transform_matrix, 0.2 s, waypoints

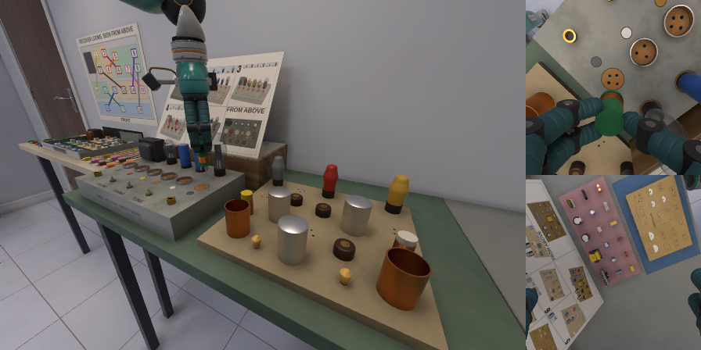R 297 -365 334, 0 1 -100, 0 100 1, 126, tips 0 -75 146, 12 74 147, -12 74 147. L 337 454 138, 1 -1 -100, 43 90 -1, 14, tips 0 15 143, 12 -17 146, -12 -16 145. Base. Head 49 23. Camera 168 70 235, 61 69 -39, 75 -66 0
right matrix: -1.000 0.001 0.001 0.297 0.001 1.000 0.008 -0.365 -0.001 0.008 -1.000 0.334; gripper: 0.126; thumb: 0.000 -0.075 0.146; index: 0.012 0.074 0.147; middle: -0.012 0.074 0.147
left matrix: -0.902 0.432 0.007 0.337 0.432 0.902 -0.009 0.454 -0.010 -0.005 -1.000 0.138; gripper: 0.014; thumb: 0.000 0.015 0.143; index: 0.012 -0.017 0.146; middle: -0.012 -0.016 0.145
base: 0.000 0.000 0.000
head: 0.849 0.400

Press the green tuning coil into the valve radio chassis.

right matrix: -1.000 0.001 0.001 0.297 0.001 1.000 0.007 -0.365 -0.001 0.007 -1.000 0.334
left matrix: -0.902 0.432 0.006 0.315 0.432 0.902 -0.007 0.509 -0.009 -0.003 -1.000 0.138; gripper: 0.000; thumb: 0.000 -0.002 0.135; index: 0.012 -0.001 0.140; middle: -0.012 -0.003 0.140
